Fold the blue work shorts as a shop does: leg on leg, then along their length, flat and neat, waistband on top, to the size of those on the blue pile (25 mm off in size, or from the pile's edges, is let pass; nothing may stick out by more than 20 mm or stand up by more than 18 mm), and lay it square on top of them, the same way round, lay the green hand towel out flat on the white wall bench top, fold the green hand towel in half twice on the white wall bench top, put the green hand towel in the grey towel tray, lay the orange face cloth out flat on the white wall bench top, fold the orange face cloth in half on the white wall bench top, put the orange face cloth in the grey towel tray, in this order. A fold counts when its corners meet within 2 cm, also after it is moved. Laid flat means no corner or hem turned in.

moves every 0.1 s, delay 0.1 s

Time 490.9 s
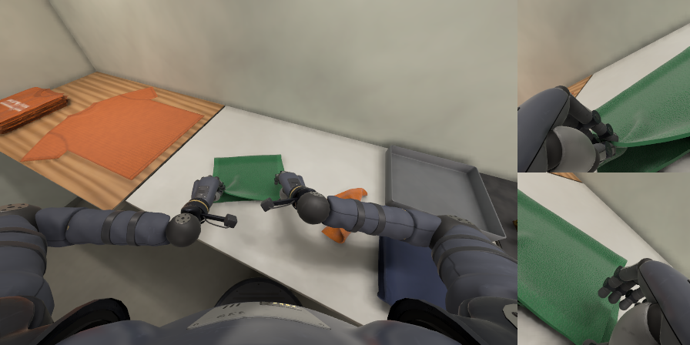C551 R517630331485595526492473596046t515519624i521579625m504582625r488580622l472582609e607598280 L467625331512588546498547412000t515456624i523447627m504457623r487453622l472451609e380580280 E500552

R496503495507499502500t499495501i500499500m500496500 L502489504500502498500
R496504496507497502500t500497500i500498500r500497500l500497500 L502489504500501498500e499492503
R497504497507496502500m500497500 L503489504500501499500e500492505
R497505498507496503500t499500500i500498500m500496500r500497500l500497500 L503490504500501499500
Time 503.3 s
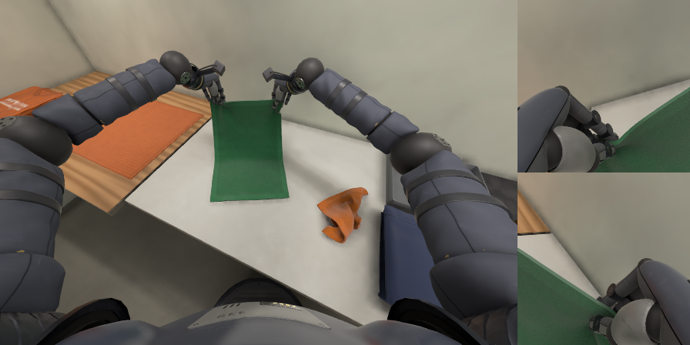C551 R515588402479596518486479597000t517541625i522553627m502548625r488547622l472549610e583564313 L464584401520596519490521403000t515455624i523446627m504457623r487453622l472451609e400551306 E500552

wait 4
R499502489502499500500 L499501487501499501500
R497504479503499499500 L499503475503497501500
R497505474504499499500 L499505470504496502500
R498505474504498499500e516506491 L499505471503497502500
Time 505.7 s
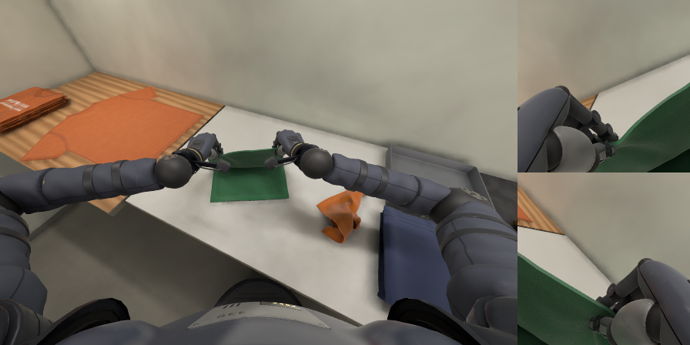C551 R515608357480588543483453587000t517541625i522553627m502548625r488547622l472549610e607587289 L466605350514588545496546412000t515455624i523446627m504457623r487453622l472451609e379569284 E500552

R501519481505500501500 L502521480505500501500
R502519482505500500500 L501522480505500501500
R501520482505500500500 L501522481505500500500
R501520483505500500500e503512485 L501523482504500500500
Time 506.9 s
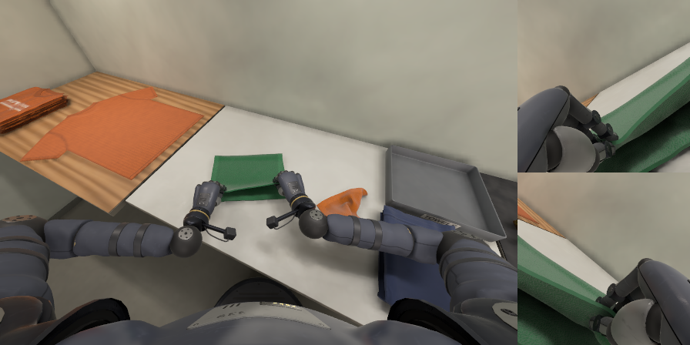C551 R516629340479579558484439577000t517542625i522554627m502548625r488547622l472549610e610601274 L467629331513579560495561421000t515455624i523446627m504457623r487453622l472451609e381587276 E500552

L500500500
R502495500499500500500 L501495500499500500500
R505483500497499500500 L502482500497501500500
R507473501495499500500 L503471501495501499500
R506469501495499500500 L503467501494501499500e496481508
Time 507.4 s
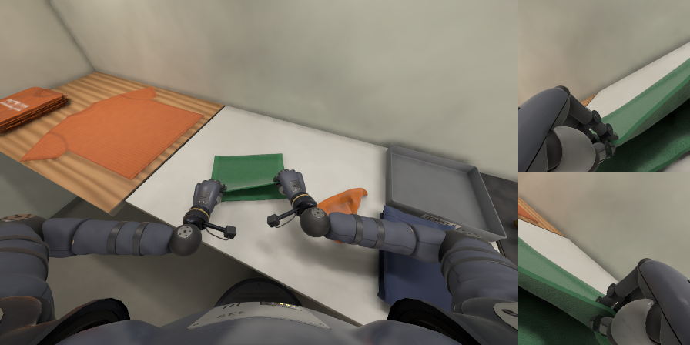C551 R518624340478580555483441579000t517542625i522554627m502548625r488547622l472549610e612597275 L468624331514581558495559419000t515455624i523446627m504457623r487453622l472451609e380584277 E500552

R505470502494499500500 L502468502494501500500e496480509
R503470504494499500500 L501468503495501500500e496480508
R501471506495499499500 L500468506495501500500e497480507
R500472509496500499500 L499469511496500500500e496479508
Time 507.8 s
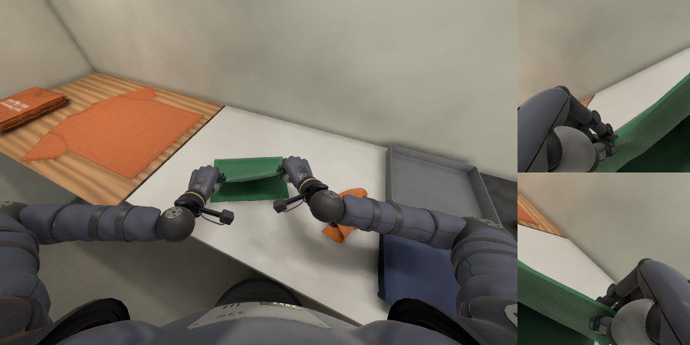C551 R519612341478585548482448584000t517542625i522554627m502548625r488547622l472549610e614589281 L469611332515585550494552415000t515455624i523446627m504457623r487453622l472451609e379575281 E500552

R499474513496500500500 L498471515496500500500
R499476516496500500500 L498473518496500500500
R499478518496500500500e497482516 L498474521496500500500
R499478520496500500500 L498476522496500499500
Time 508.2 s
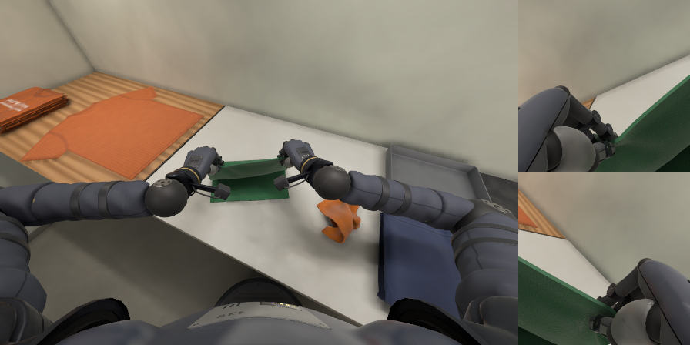C551 R519601347478588543482453586000t517542625i522554627m502548625r488547622l472549610e612582288 L468599339516588545494546412000t515455624i523446627m504457623r487453622l472451609e378567284 E500552

R500479521496500500500 L498476523496500499500
R499480522496500500500 L498477525496500500500
R499481523496500500500 L498478526496499500500
R499482525496500500500 L498480527496499500500e504484509
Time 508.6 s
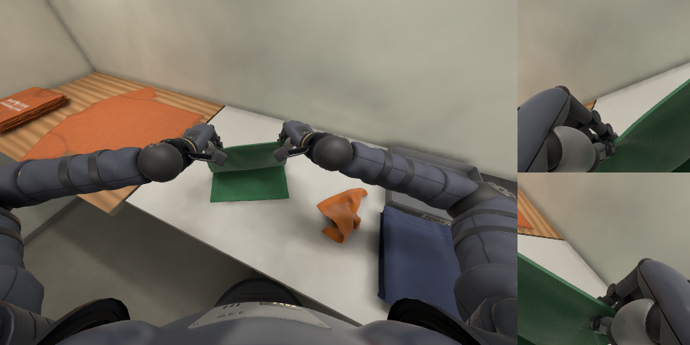C551 R518592356478590537481459589000t517542625i522554627m502548625r488547622l472549610e609576294 L468589349516590539494541409000t515455624i523446627m504457623r487453622l472451609e380560287 E500552

R499484526496500500500 L498482527496500500500
R499486527496500500500 L498484529496500500500
R499488528496500500500 L497487530496500500500
R498491529496500499500 L497490532496500500500
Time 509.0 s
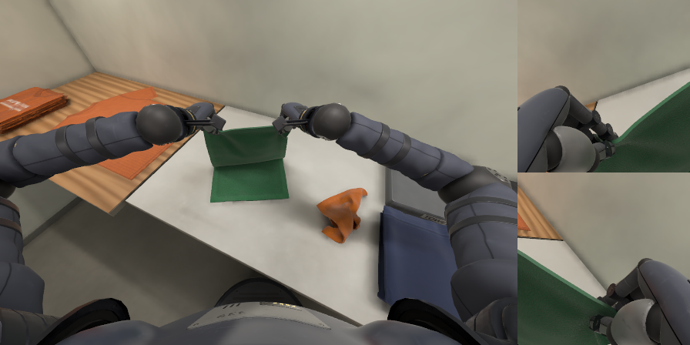C551 R517586366478593531481465592000t517542625i522554627m502548625r488547622l472549610e605571299 L467581360517593533494535406000t515455624i523446627m504457623r487453622l472451609e383555292 E500552

R498494530496500499500e487488513 L497493533496500500500t505467481
R499496530496500500500 L497495533497500499500
R499496530497501500500 L498496533497499500500e512494512
R499497530497501500500 L498497533497499500500e514494513
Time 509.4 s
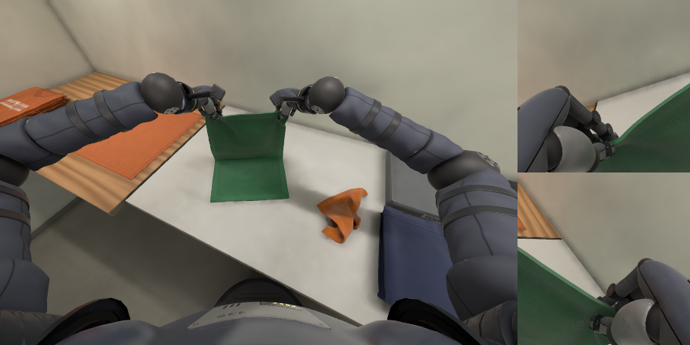C551 R517583379479594525481471594000t517542625i522554627m502548625r488547622l472549610e598567305 L466579374518594528494529404000t515455624i523446627m504457623r487453622l472451609e388553297 E500552

R499498531497500500500 L497498533497500500500e515496513
R499500531497500500500 L497500534497500500500e516498513
R498502530497500500500 L497502534497500500500e518499514
R498506530498500500500 L497507532498499500500
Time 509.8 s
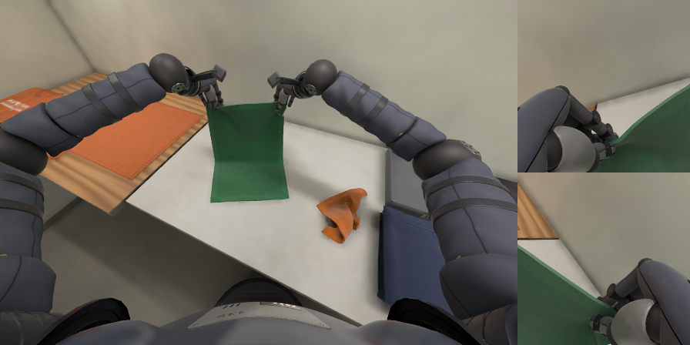C551 R516583392479596520481476595000t517542625i522554627m502548625r488547622l472549610e590564310 L465578388518596522494524403000t515455624i523446627m504457623r487453622l472451609e395552302 E500552

R499512529498501499500 L497511530499499500500
R499517527 L498516528499500500500
R499518521499500500500 L498517522499500501500
R500512511 L498511511
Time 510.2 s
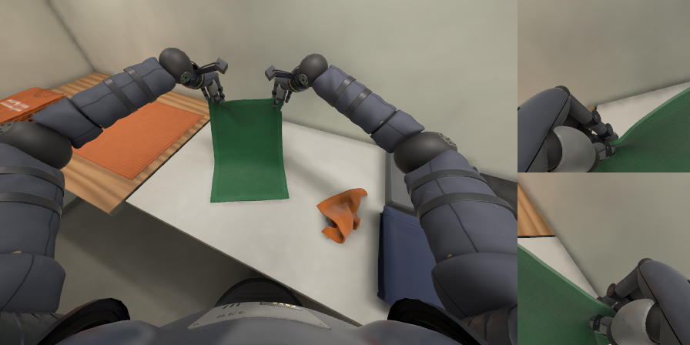C551 R515588403480596517481479596000t517542625i522554627m502548625r488547622l472549610e582564313 L465583400518596520494521402000t515455624i523446627m504457623r487453622l472451609e402554307 E500552

hold
L499499499500499500500
hold
L500500501500500500500
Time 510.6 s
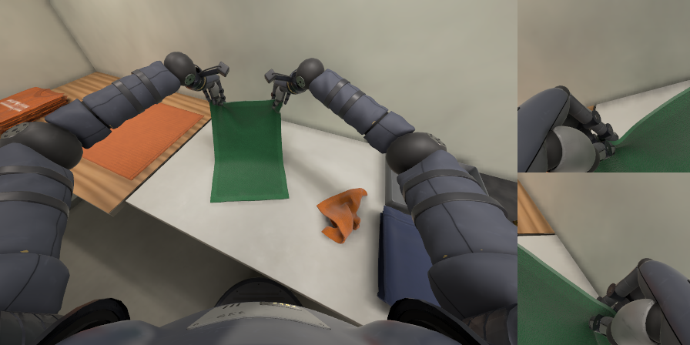C551 R515589405479596517481479596000t517542625i522554627m502548625r488547622l472549610e581565313 L464584401518597519495520402000t515455624i523446627m504457623r487453622l472451609e402554307 E500552

hold
hold
hold
hold
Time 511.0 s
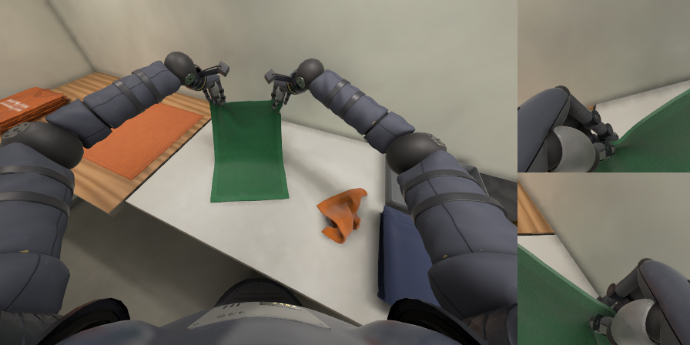C551 R515590405480596517481479596000t517542625i522554627m502548625r488547622l472549610e581565313 L464585402518597519495521402000t515455624i523446627m504457623r487453622l472451609e402554307 E500552

hold
R501502489501501500500 L500501488501500500500
R502503478503501500500 L501503477503499501500e483499490
R502504473503501499500e522508490 L501503471503499501500e482501487
